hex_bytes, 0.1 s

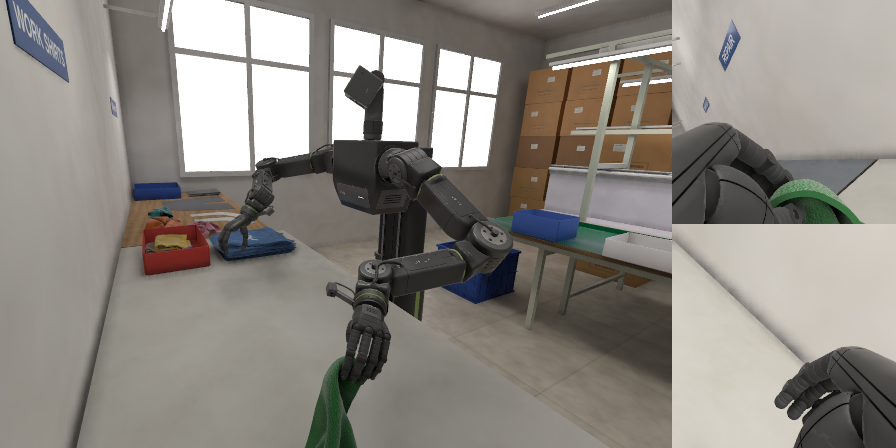R -326 349 1027, -3 99 -16, -76 -12 -63, 43, tips 12 11 104, 18 67 105, 3 67 105, -11 68 102, -23 69 92. L 27 342 432, -30 76 -58, -8 58 81, 0, tips 14 -36 103, 18 -49 105, 4 -47 104, -11 -43 102, -23 -45 92. Base. Camera 514, 1 24 97, 100 -3 0

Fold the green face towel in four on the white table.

8637F383081F8107ED76880080080080080080080080080080080080080080080085A81E7967C1827877FFF800800800800800800800800800800800800800800800800800800
